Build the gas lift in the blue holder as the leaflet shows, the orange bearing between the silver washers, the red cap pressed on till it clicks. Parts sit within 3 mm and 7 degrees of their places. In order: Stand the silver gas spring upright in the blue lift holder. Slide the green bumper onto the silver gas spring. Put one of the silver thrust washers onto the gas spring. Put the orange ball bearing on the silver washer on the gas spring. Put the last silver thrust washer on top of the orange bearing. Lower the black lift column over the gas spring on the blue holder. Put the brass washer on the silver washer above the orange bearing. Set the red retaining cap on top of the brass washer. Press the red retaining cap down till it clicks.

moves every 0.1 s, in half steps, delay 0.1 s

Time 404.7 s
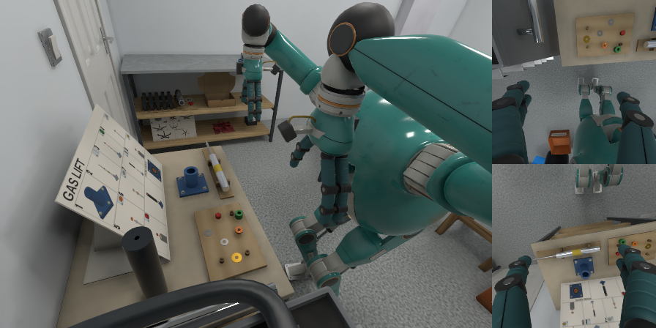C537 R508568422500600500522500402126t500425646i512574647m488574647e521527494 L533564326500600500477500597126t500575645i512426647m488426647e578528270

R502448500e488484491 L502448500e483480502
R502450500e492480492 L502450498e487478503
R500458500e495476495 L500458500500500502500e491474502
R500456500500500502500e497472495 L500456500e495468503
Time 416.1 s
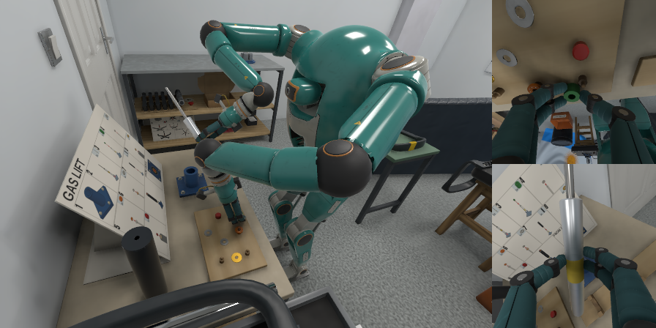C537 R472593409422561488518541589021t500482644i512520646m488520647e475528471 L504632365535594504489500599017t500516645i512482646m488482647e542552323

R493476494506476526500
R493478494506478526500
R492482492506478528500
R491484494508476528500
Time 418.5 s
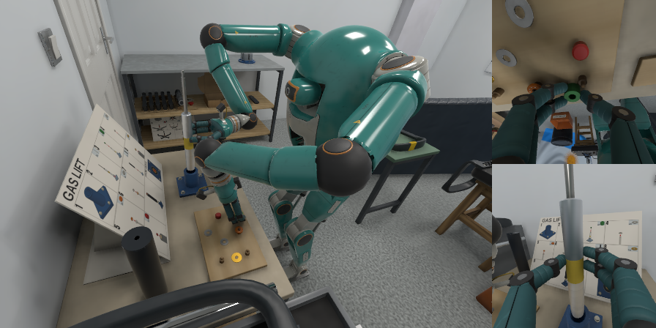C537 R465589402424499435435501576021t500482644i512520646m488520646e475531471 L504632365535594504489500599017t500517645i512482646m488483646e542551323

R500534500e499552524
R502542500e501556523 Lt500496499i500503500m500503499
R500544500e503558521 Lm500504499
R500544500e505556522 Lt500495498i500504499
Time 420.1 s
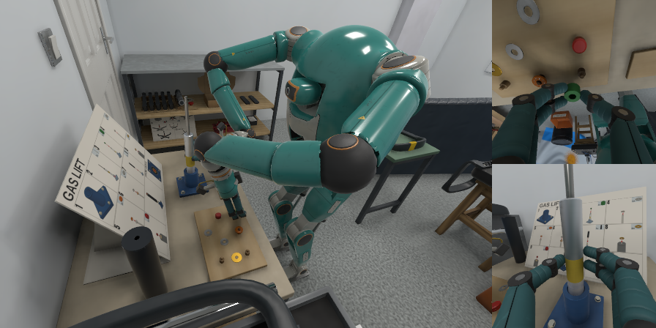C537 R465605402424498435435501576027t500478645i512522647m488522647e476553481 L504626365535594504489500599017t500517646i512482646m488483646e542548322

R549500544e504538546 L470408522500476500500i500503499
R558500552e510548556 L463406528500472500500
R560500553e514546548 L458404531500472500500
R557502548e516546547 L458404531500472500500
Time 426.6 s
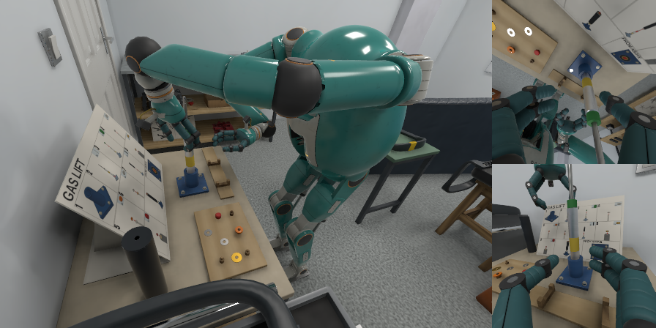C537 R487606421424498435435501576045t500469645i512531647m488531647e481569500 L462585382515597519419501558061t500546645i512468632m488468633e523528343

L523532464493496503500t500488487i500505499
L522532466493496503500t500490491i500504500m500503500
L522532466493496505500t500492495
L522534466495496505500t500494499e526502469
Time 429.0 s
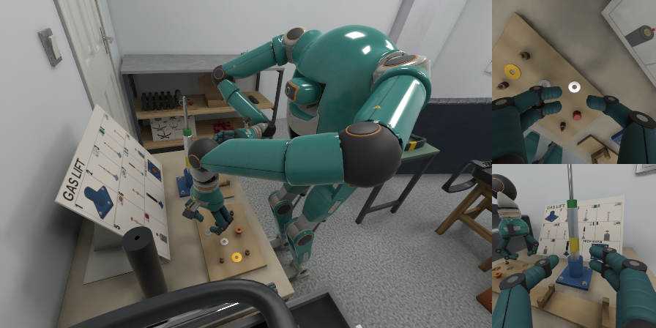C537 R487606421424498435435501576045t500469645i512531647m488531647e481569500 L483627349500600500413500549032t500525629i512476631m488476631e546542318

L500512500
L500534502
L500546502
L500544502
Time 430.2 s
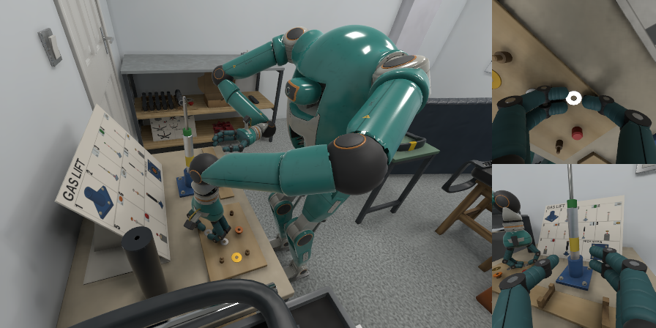C537 R487606421424498435435501576045t500469645i512531647m488531647e481569500 L483637349500600500413500549017t500519629i512485630m488485630e545547320

Li500504501m500504501
Lt500500499i500500501m500501500
L500504500t500498498i500501499m500501499
Lt500496497i500502498m500502498
Lt500496498
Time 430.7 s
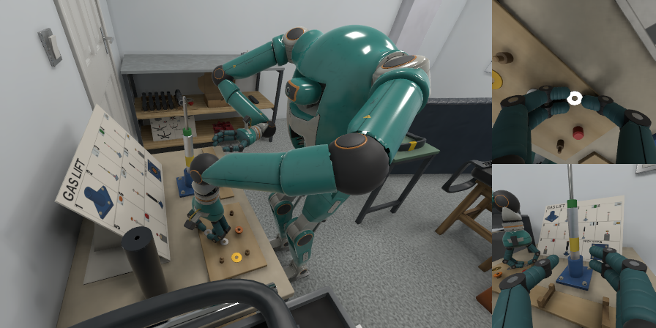C537 R487606421424498435435501576045t500469645i512531647m488531647e481569500 L483637349500600500413500550015t500518629i512487630m488486630e545547319

L500498500t500496499i500503499m500504499
L500488500
L500476500
L500466500
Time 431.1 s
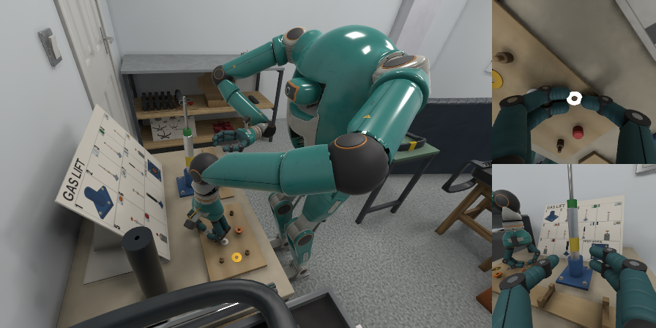C537 R487606420424498435435501576045t500469645i512531647m488531647e481569500 L483636349500600500413500550014t500518630i512487630m488486631e545547319

L499452506
L494430517
L487414530e487452503
L482408541
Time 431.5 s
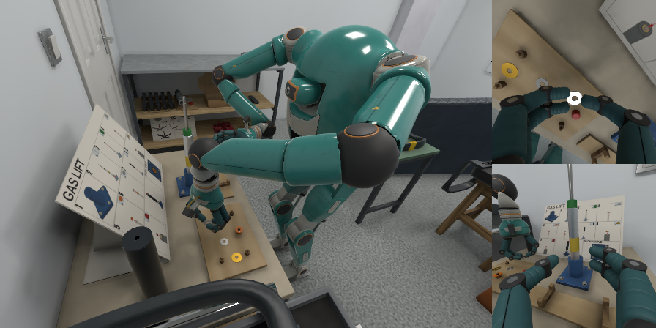C537 R487606420424498435435501576045t500469645i512531647m488531647e481569500 L483625351500600500413500550014t500518630i512487630m488487631e545541318

L479406547
L479404548
L481404549
L483406549502498500500
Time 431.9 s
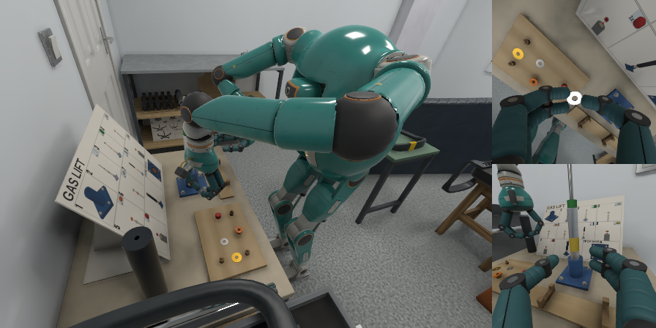C537 R487606421424498435435501576045t500469645i512531647m488531647e481569500 L478604361499600500413500550014t500518630i512487630m488487631e541531321

L481404549
L480404551
L482406551
L482408553
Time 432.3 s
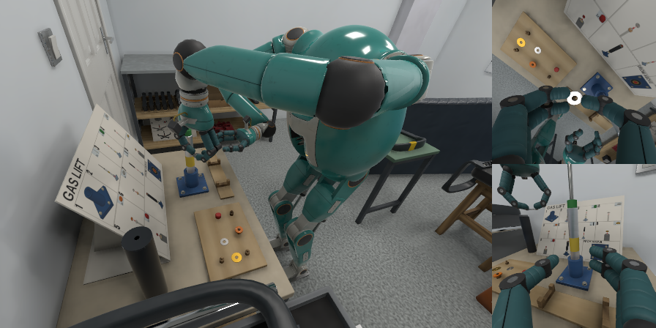C537 R487606420424498435435501576045t500469645i512531647m488531647e481569500 L474582372499600501413499549014t500518630i512487630m488487631e535521327

L480408553
L477410556
L474416560
L471422565498502500500
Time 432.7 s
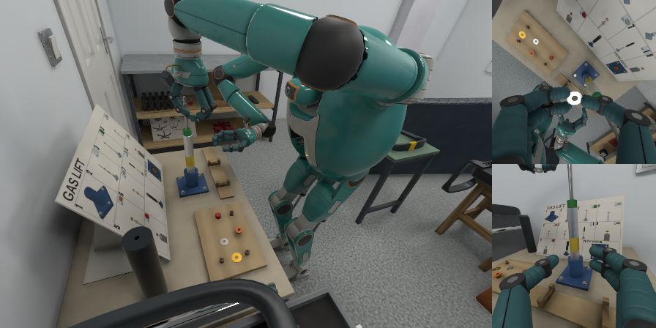C537 R487606420424498435435501576045t500469645i512531647m488531647e481569500 L470562384499600501413499549014t500518630i512487630m488487631e529512337

L469442565
L469472556500502500500
L477492538
L488498516500500500500
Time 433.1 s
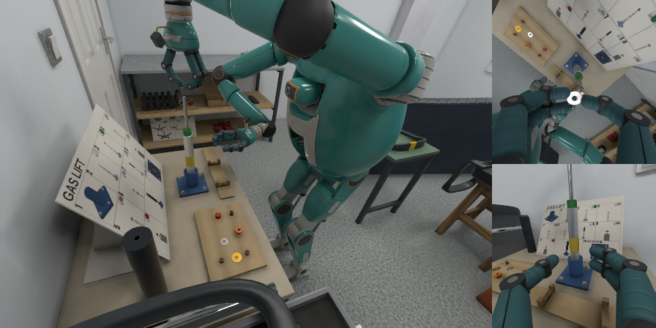C537 R487606421424498435435501576045t500469645i512531647m488531647e481570500 L463549398500600500413500550014t500518630i512487630m488487631e522505353

hold
hold
Lt500495497
L500510498
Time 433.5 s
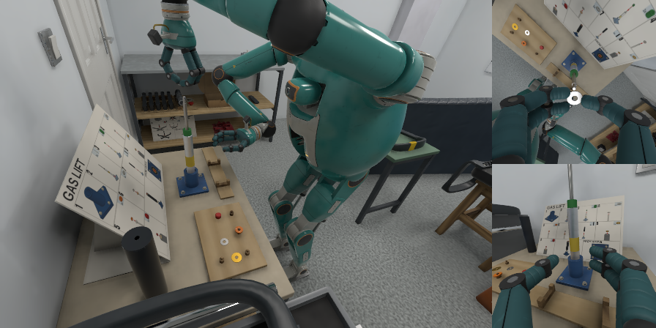C537 R487606420424498435435501576045t500469645i512531647m488531647e481570500 L462549400500600500413500550014t500518630i512487630m488487631e521505356

L499522496
L499530496
L499528496
L500522498e501504494
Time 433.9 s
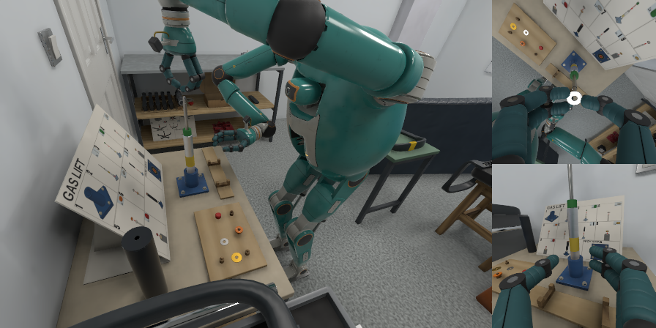C537 R487606420424498435435501576045t500469645i512531647m488531647e481569500 L461553399500600500413500550014t500518630i512487630m488487631e520507355

L502514500
L501508504
L501508504
L500508502
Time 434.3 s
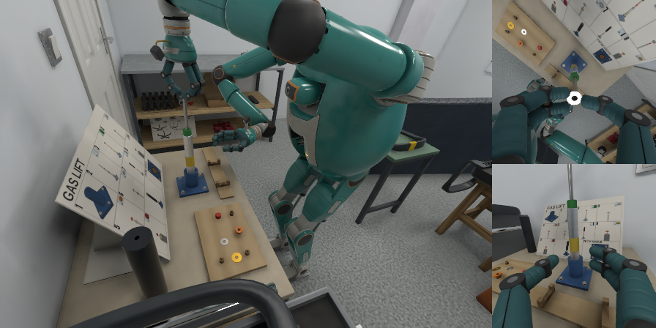C537 R487606421424498435435501576045t500469645i512531647m488531647e481569500 L462557399500600500413500550014t500518630i512487630m488487631e521508354

L500512500
L500512498
Lt500497500i500503499
hold
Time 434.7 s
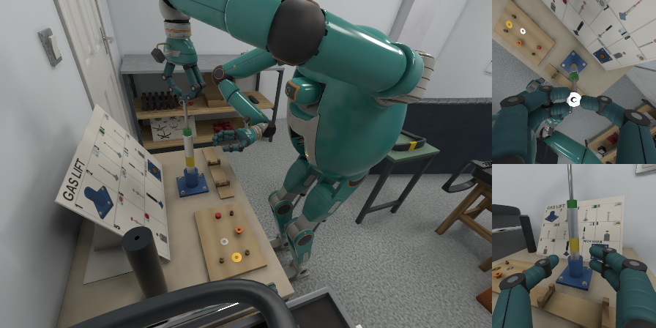C537 R487606421424498435435501576045t500469645i512531647m488531647e481569500 L462558400499600500413499550012t500517628i512487630m488487630e521509354

hold
L500490500
L500472500
L498456500
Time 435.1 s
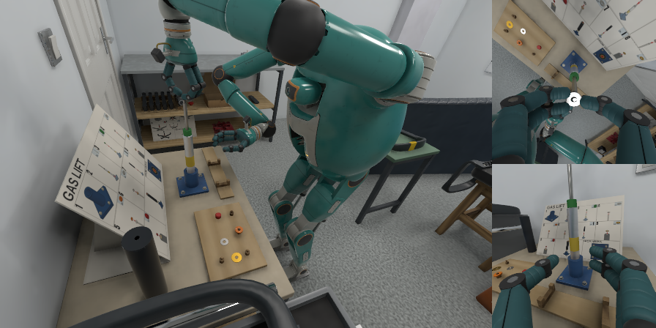C537 R487606421424499435435501576045t500469645i512531647m488531647e481570500 L462557400500600500413500550012t500517629i512487630m488487630e520509354

L498458500
L498474502
hold
hold
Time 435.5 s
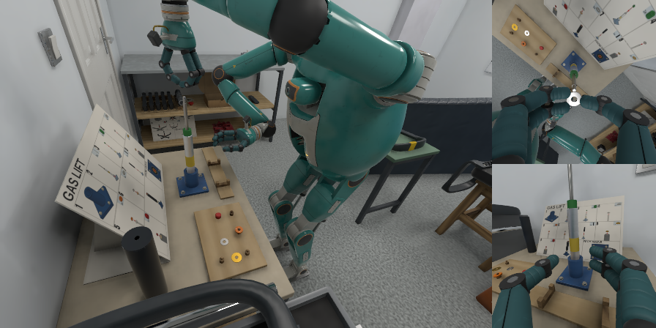C537 R487606421424498435435501576045t500469645i512531647m488531647e481569500 L461549400500600500413500550012t500517630i512487630m488487630e521505356

hold
L500514498
L498528498
L499532496
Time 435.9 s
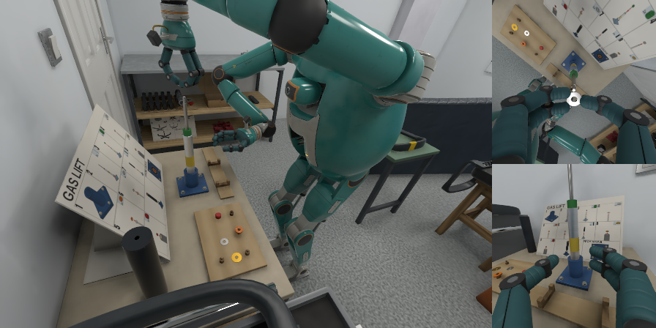C537 R487606421424498435435501576045t500469645i512531647m488531647e481569500 L461550399500600500413500550012t500517630i512487630m488487630e521505356

L500526498
L500518500
L502512502
L503508505
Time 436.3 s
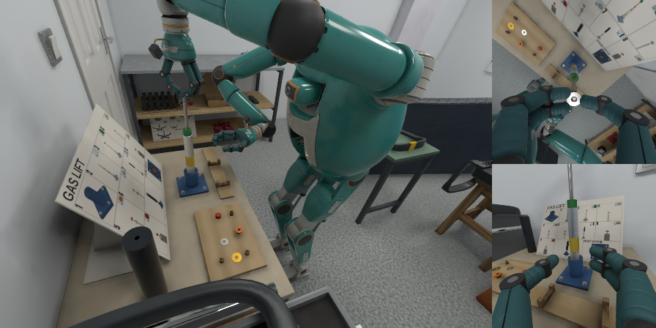C537 R487606420424498435435501576045t500469645i512531647m488531647e481569500 L461556399500600500413500550012t500517630i512487630m488487630e520508354

L501506504
L500510502
L500512500
L500508498
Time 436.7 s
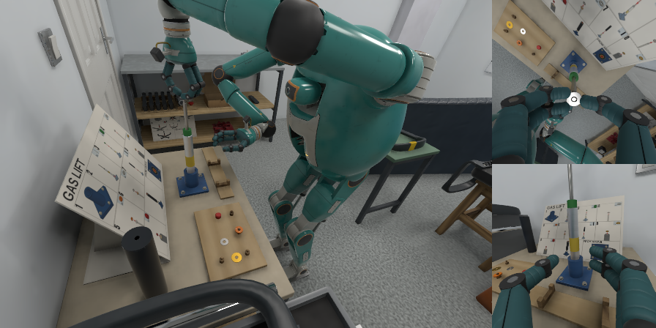C537 R487606421424498435435501576045t500469645i512531647m488531647e481569500 L461558400500600500413500550012t500517630i512487630m488487630e520509354

hold
hold
Lt500496498m500502500
L500502500
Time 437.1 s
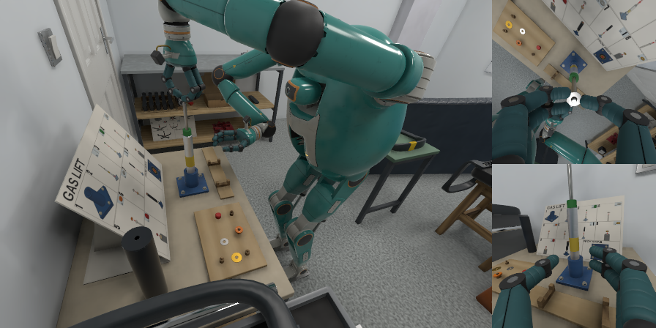C537 R487606420424498435435501576045t500469645i512531647m488531647e481569500 L461559400500600500413500550012t500517630i512487630m488487630e520509354

L500510500
L500518500t500497498i500502499m500502499
L500514500t500499500i500501500m500501500
Lt500501500i500499500m500499500
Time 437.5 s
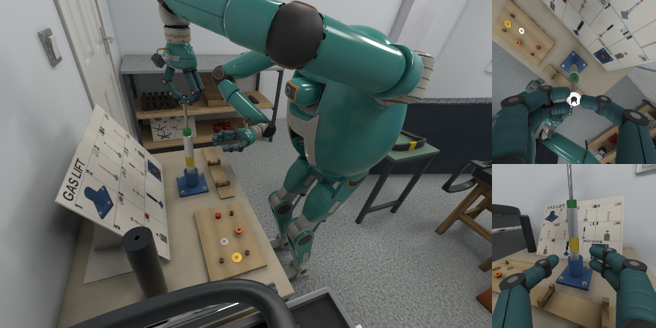C537 R487606421424498435435501576045t500469645i512531647m488531647e481569500 L461561400500600500413500550012t500516630i512487631m488487631e520510353

L500500500500502500500t500503500i500498500m500498500
Lt500504500i500496500m500496500
L500498500t500505500i500495500m500495500
L500492500500498500500t500507500i500491500m500490500
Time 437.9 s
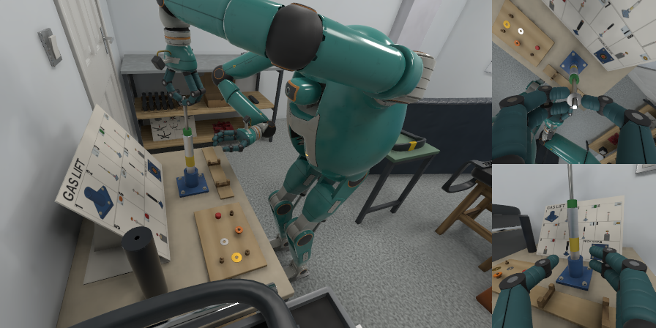C537 R487606421424498435435501576045t500469645i512531647m488531647e481569500 L461561400500600500414500550016t500519630i512485631m488485631e520511353

L501466494t500505500i500492500
L504448484500500498500
L517470455501500496500
L533510426503500495500
